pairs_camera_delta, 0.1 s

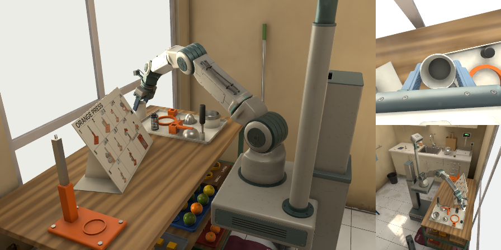R -240 -93 1664, -37 74 57, 53 -33 78, 57. Base. Camera 702, -1 -92 -40

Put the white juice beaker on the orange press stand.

position x=+8 y=-36 z=-40 rotation rx=+0.1 ry=-1.4 rz=-0.9 grip=-7 | base forward=+0 left=+0 turn_left=+0.0
